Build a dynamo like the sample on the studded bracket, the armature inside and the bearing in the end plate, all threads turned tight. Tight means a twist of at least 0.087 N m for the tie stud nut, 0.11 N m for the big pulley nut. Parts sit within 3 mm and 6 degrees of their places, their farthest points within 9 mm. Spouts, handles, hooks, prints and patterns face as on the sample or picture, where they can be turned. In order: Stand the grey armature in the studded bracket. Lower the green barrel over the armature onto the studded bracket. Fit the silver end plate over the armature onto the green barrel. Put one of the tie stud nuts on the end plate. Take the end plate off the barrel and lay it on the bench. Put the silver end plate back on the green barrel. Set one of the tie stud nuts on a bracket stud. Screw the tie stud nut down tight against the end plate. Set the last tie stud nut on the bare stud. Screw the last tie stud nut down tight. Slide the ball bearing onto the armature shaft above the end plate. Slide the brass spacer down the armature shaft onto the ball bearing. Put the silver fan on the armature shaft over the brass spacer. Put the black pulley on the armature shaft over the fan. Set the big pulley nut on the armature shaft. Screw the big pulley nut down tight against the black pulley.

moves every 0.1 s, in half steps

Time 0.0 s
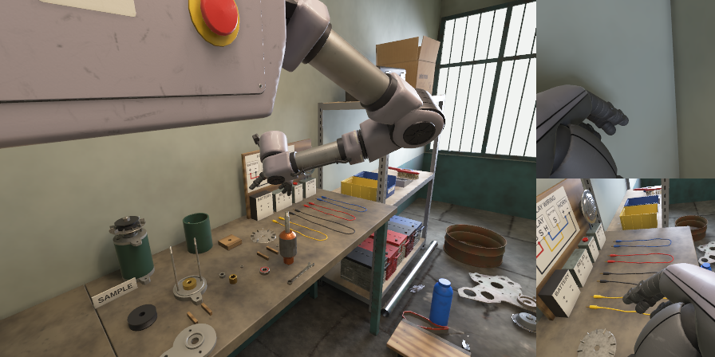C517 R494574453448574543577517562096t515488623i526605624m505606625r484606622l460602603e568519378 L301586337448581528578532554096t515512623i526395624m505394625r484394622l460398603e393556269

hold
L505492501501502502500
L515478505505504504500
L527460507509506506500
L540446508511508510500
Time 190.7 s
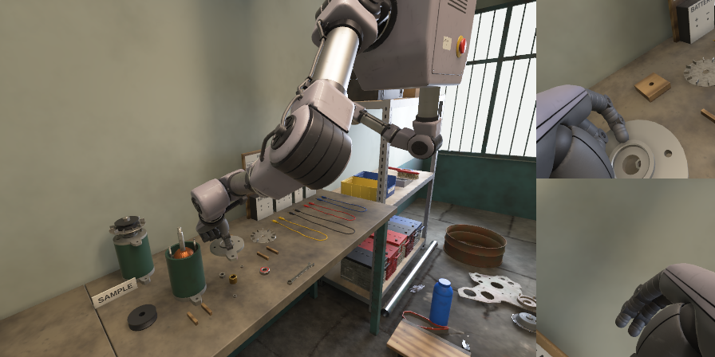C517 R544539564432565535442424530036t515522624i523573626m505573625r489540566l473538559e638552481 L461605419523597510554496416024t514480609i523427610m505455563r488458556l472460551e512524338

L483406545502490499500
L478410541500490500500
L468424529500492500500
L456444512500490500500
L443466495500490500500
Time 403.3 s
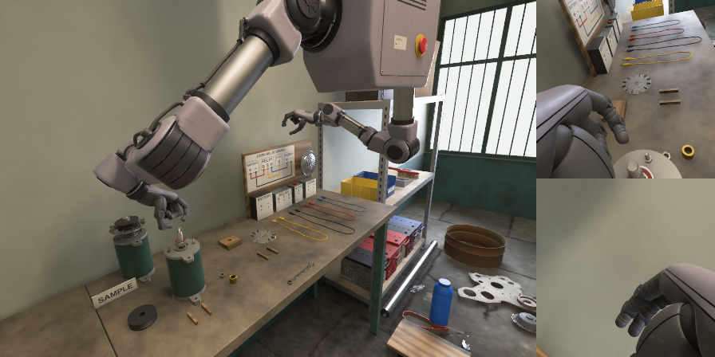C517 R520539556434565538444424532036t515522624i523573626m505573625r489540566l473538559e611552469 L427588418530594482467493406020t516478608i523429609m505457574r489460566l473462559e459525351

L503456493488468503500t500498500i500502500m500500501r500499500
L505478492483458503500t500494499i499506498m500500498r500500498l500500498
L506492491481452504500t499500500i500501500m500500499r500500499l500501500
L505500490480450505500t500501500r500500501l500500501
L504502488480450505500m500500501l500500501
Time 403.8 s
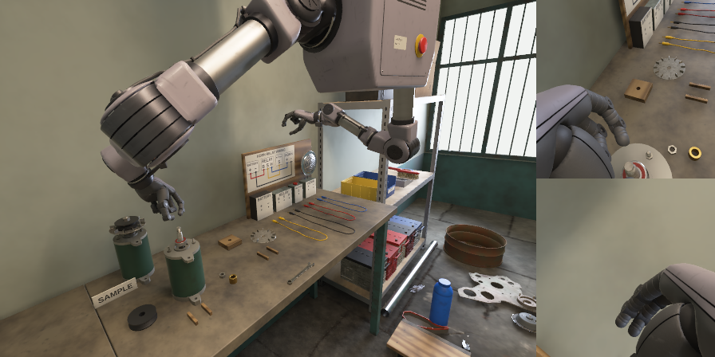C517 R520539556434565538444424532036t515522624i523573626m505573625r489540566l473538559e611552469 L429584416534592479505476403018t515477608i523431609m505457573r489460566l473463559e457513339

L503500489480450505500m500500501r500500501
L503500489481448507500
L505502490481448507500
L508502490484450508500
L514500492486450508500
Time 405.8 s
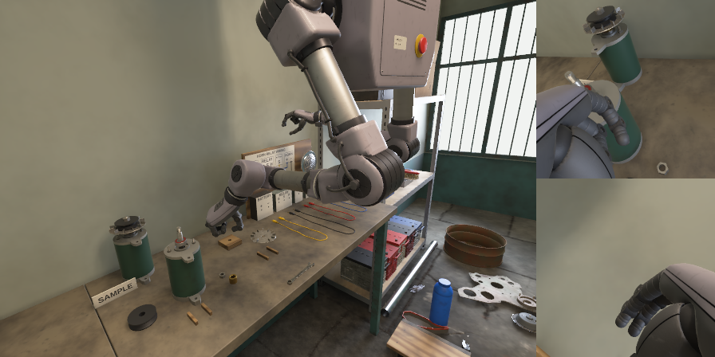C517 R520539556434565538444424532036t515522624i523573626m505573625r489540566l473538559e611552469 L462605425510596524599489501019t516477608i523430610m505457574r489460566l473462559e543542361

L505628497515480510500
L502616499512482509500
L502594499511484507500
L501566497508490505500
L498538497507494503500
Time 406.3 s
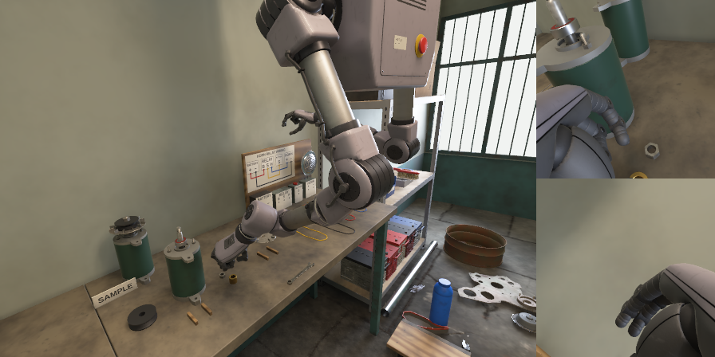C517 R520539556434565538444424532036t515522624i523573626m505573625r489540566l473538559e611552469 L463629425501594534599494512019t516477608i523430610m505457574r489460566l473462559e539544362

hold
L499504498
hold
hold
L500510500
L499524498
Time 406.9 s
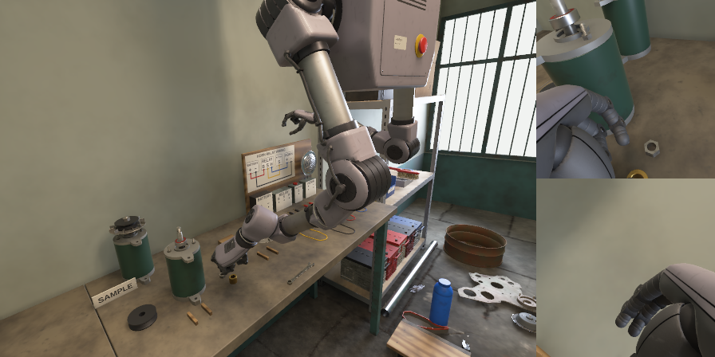C517 R520539556434565538444424532036t515522624i523573626m505573625r489540566l473538559e611552469 L463631425501594535599494513019t516477608i523430610m505457574r489460566l473462559e538544362

L499542498497500499500
L500552496
L501550497
L501540497
L500526500
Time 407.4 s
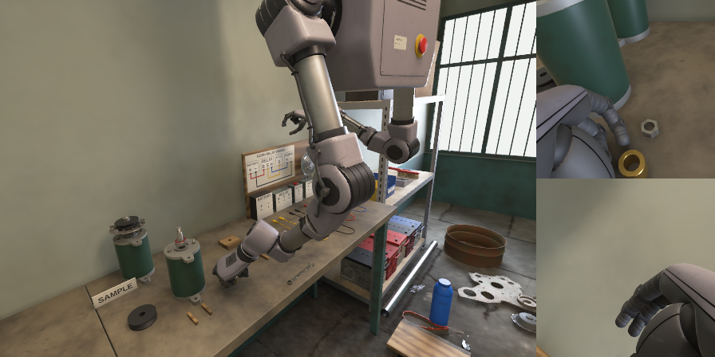C517 R520539556434565538444424532036t515522624i523573626m505573625r489540566l473538559e611552469 L462642424501594534599495513019t516477608i523430610m505457574r489460566l473462559e532547365

L498514501
hold
L499502498500498500500
hold
Lt500497500i500503500
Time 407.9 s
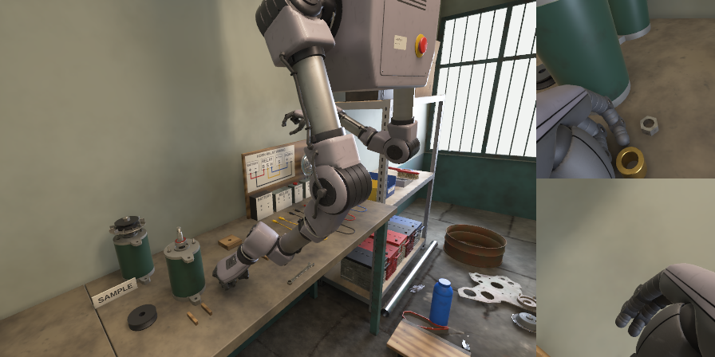C517 R520539556434565538444424532036t515522624i523573626m505573625r489540566l473538559e611552469 L462644424500594534599494514019t516477608i523430610m505457574r489460566l473462559e530548365

Lt500495500i500505500
hold
Li500505500
Li500505500
Lt500503500i500501500
Lt500499499i500502498m500500499r500500499l500500499
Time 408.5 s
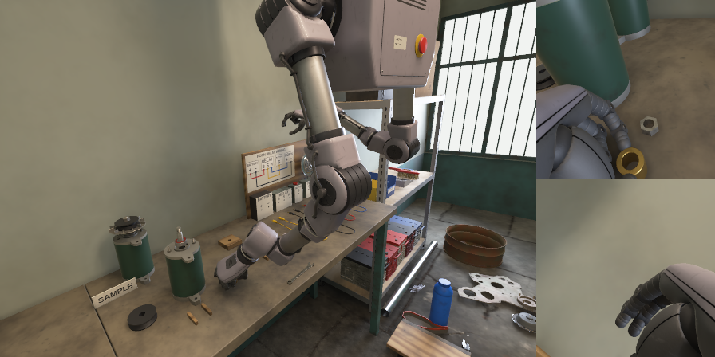C517 R520539556434565538444424532036t515522624i523573626m505573625r489540566l473538559e611552469 L462644424500594534599494514012t515474608i522437610m505457574r489460566l473462559e530548365

Lt501495498i500504497m500500497r500500497l500500497
Lt501493498i500507497
Lm500500497r500500497l500500497
Lt500492498i499508497m500500497r500500497l500500498
Lt501492498m500500497l500500498
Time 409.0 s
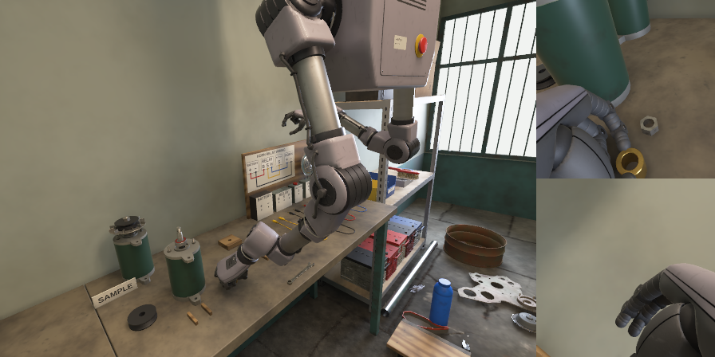C517 R520539556434565538444424532036t515522624i523573626m505573625r489540566l473538559e611552469 L462644424500594534599494514010t515472608i522438609m505457570r489460562l473462556e530548365

Li499508497m500500497r500500497l500500498
Lm500500497l500499498
Lm500500497r500499497l500499498
L502498499
L502496499m500500497r500499498l500499498
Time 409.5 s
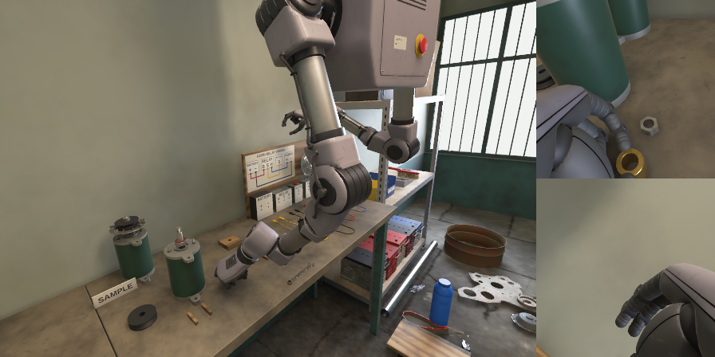C517 R520539556434565538444424532036t515522624i523573626m505573625r489540566l473538559e611552469 L462643424500594534599495514010t515472608i522438610m505456565r488459558l473462553e530548365

L500490500
L498478501t502492497m500499498r500499498l500499499
L498460501
L496438500
L490416499
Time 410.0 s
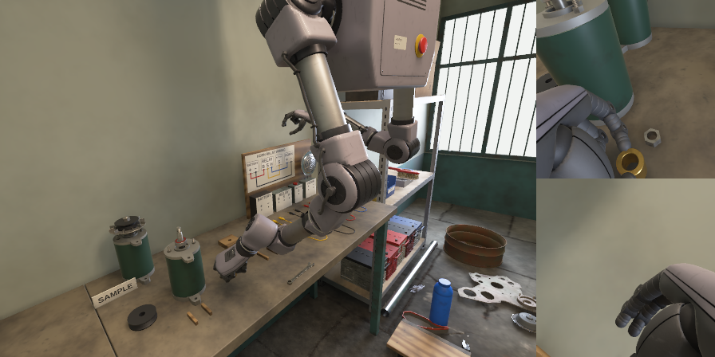C517 R520539556434565538444424532036t515522624i523573626m505573625r489540566l473538559e611552469 L462635424501594534599494514010t515472608i522438610m505456563r488458556l472460551e535546363

L485398498
L479384496
L477376497
L477376497
L477376497
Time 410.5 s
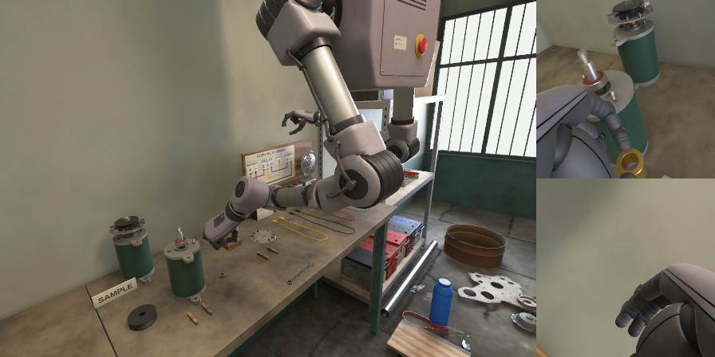C517 R520539556434565538444424532036t515522624i523573626m505573625r489540566l473538559e611552469 L457606423501594534599494514010t515472608i522438610m505456563r488458556l472460551e541541357

L475374497
L474378495
L465392493
L451414492
L434450488
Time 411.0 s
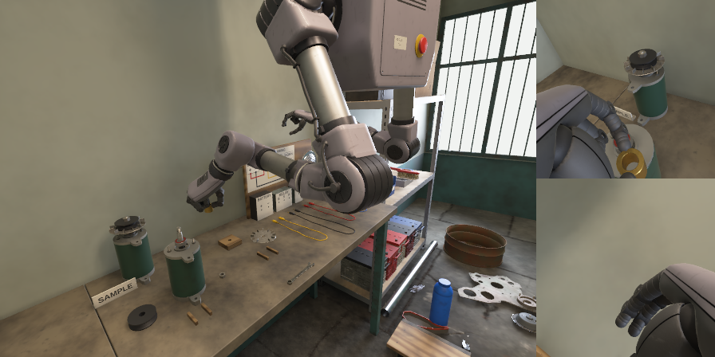C517 R520539556434565538444424532036t515522624i523573626m505573625r489540566l473538559e611552469 L449578421501594534599494514010t515472608i522438610m505456563r488458556l472460551e530542350

L418490484
L416526481
L425546484
L443550487
L464538491
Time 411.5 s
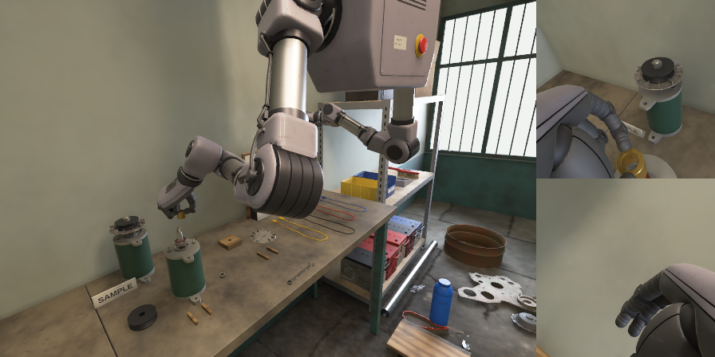C517 R520539556434565538444424532036t515522624i523573626m505573625r489540566l473538559e611552469 L430583418501594534599494514010t515472608i522438610m505456563r488458556l472460551e501535337

L482522494
hold
hold
hold
L500502500
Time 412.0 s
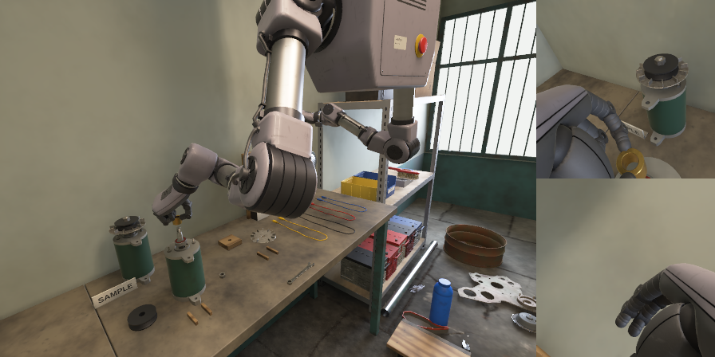C517 R520539556434565538444424532036t515522624i523573626m505573625r489540566l473538559e611552469 L428585417500594534599494514010t515472608i522438610m505456563r488458556l472460551e500535337

L500504500
L500508500502500499500
L500510500503500498500
L500516500
L500518500
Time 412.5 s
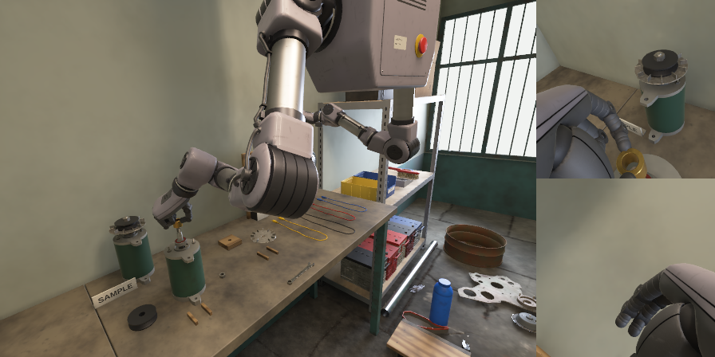C517 R520539556434565538444424532036t515522624i523573626m505573625r489540566l473538559e611552469 L428588417501594535599493514010t515472608i522438610m505456563r488458556l472460551e500535337

L501520502
L500520500
L500518500
L500514500
L500516500i499509495r500499500l500499500
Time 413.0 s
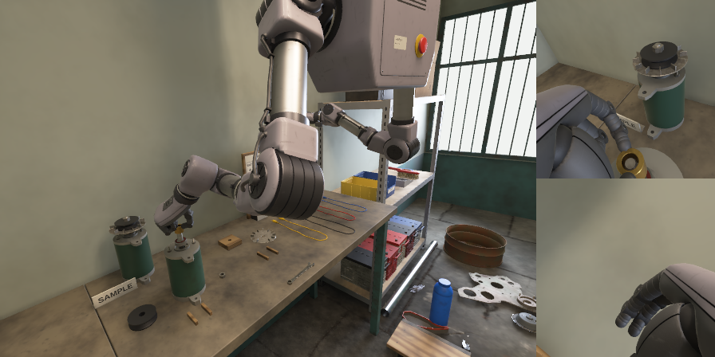C517 R520539556434565538444424532036t515522624i523573626m505573625r489540566l473538559e611552469 L428593417501594535599493514010t515472608i522438610m505456563r488458556l472460551e503538339

L500518500
L500522500
L500526500
L500524500
L500516500
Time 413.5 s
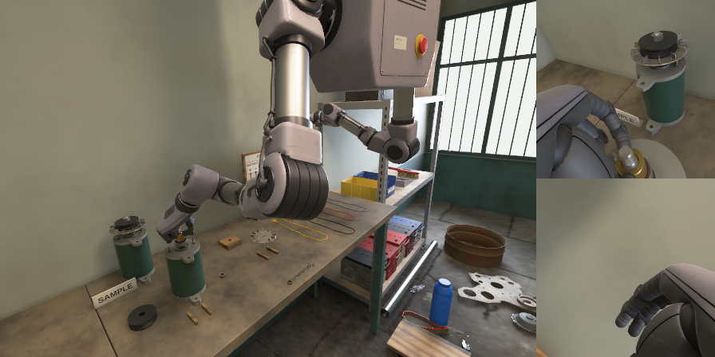C517 R520539556434565538444424532036t515522624i523573626m505573625r489540566l473538559e611552469 L428599417501594535599493514010t515472608i522438610m505456563r488457556l472459551e505539342

L500508500
hold
hold
L501504502t502489497i499511494
L502506503
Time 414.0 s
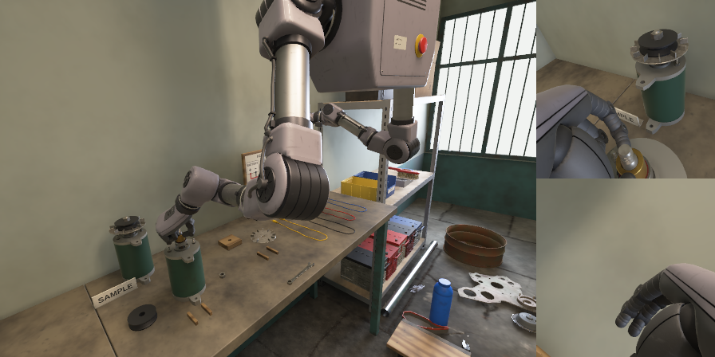C517 R520539556434565538444424532036t515522624i523573626m505573625r489540566l473538559e611552469 L428599417501594535599493514010t515472608i522438609m505456563r488457556l472459551e505540342

L501510506499502503500
L502514508
L503518510
L505522509
L508526505
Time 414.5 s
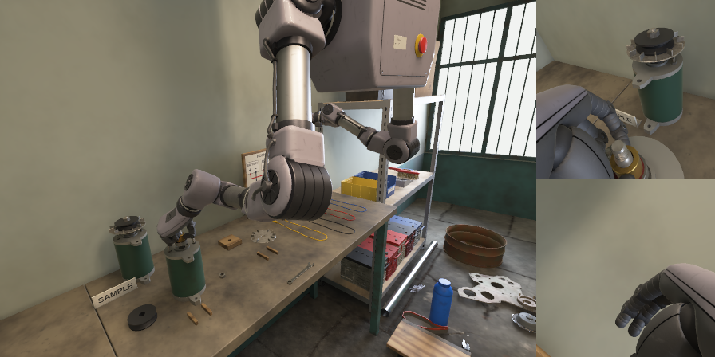C517 R520539556434565538444424532036t515522624i523573626m505573625r489540566l473538559e611552469 L428602418500594535599495513010t515472608i522438609m505456563r488457556l472459551e507541345

L508526502
L509524499
L509528499
L511530498
L511528498
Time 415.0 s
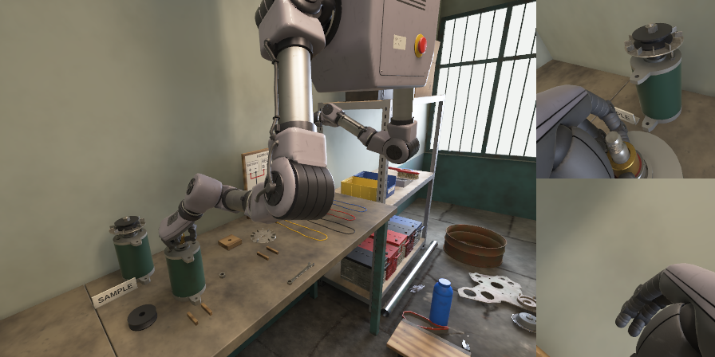C517 R520539556434565538444424532036t515522624i523573626m505573625r489540566l473538559e611552469 L428604418500594535599496513010t515472607i522437608m505456563r488457556l472459551e509542346

L510524497
hold
hold
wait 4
L511522498
L511524498
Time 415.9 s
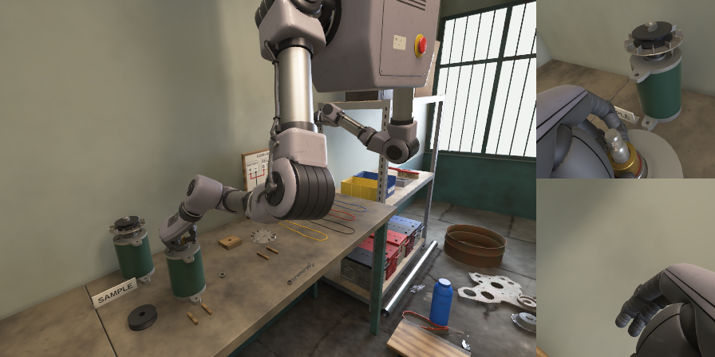C517 R520539556434565538444424532036t515522624i523573626m505573625r489540566l473538559e611552469 L428605418500594535599496513010t516472607i522437608m505456563r488457556l472459551e509542346

L510526497
L511528496
L511530496
L512532497
L512530497
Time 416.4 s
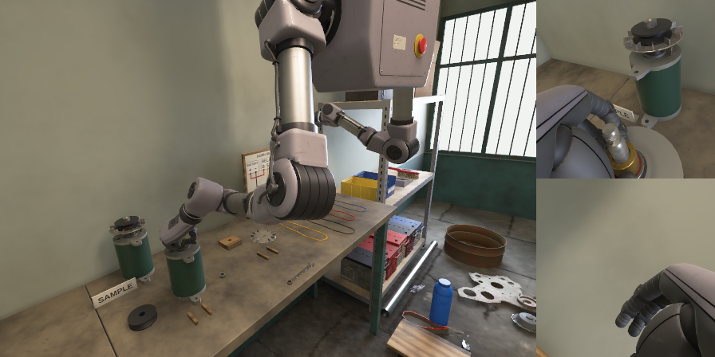C517 R520539556434565538444424532036t515522624i523573626m505573625r489540566l473538559e611552469 L428606418499594535599496513010t516472606i522437608m505456563r488457556l472459551e509543347

L512530497
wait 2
L510522497t500495499i499506498
L507514496t500500501i500501500
L502504496t500501500i500500501
L498492497t500502500i500500501
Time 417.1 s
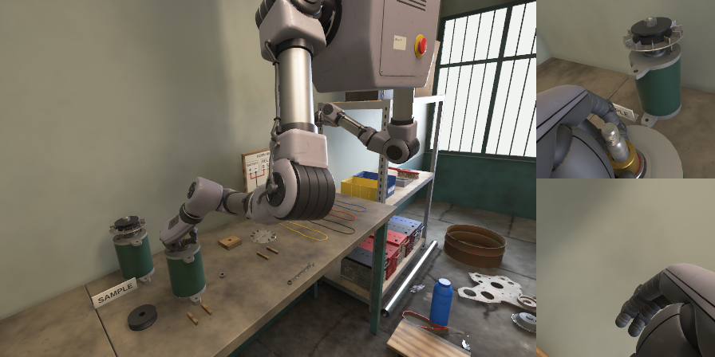C517 R520539556434565538444424532036t515522624i523573626m505573625r489540566l473538559e611552469 L428606418500594535599495513011t516472606i522436608m505456563r488457556l472459551e509543347

L496490498t500502500i500499500
L496490500t500502500i500499499
L498492501t500506501i501495499m500500501
L500492500498500501500t500507501i501492501m500501505r500502505l500502504
L500488500t500505501m500500506r500501505l500501504
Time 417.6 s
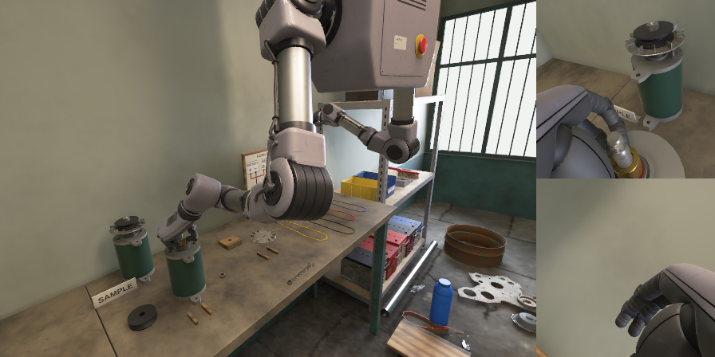C517 R520539556434565538444424532036t515522624i523573626m505573625r489540566l473538559e611552469 L428604418500594534599495513020t516479607i523431608m505456564r488457557l472460552e508542346

L500484500t500502501m500500506r500501505l500501504
L500482500t500500501m500500506r500501505l500501504
L500486500i500499501m500501505r500501505l500501504
L500492500r500501504l500501503
hold
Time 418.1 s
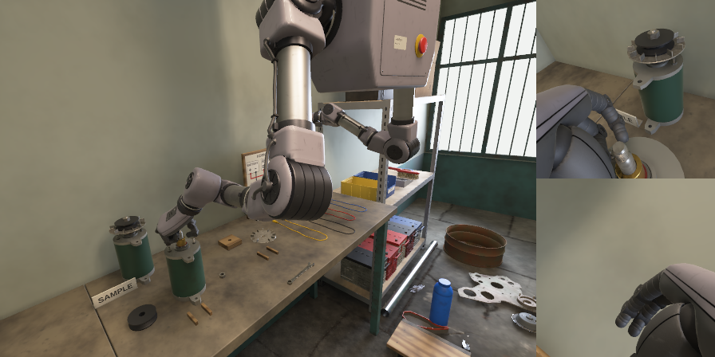C517 R520539556434565538444424532036t515522624i523573626m505573625r489540566l473538559e611552469 L428600418500594534599495513023t516480608i523427610m505457573r489459565l473462559e507541344

L500500500
hold
L500498500
L500490500
L500478500
L500456500
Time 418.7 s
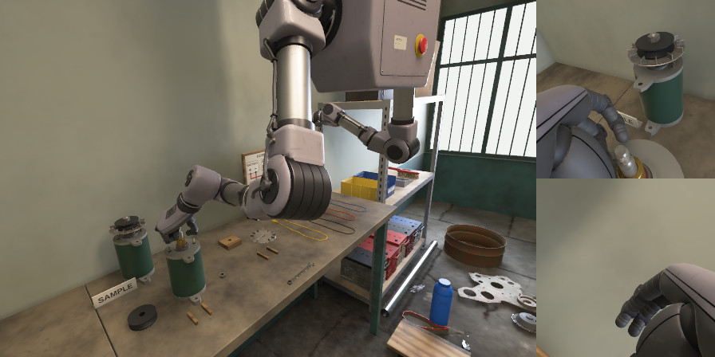C517 R520539556434565538444424532036t515522624i523573626m505573625r489540566l473538559e611552469 L428598418500594534599495513023t516480608i523427610m505457574r489460566l473462559e506540343

L500438500
L500426500
L500428500
L500444500
L500466500
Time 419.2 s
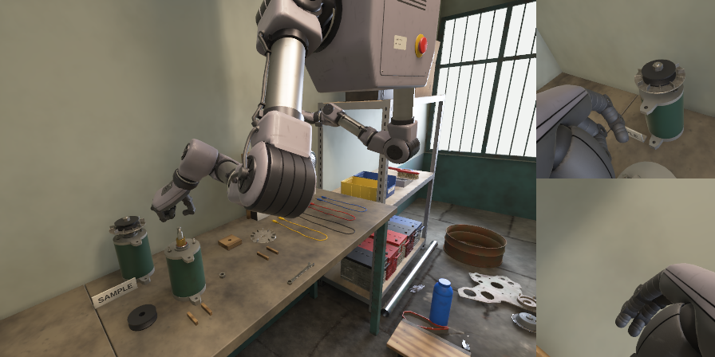C517 R520539556434565538444424532036t515522624i523573626m505573625r489540566l473538559e611552469 L428582418500594534599495513023t516480608i523427610m505457574r489460566l473462559e499534336

L501486502
hold
L500500500
hold
hold
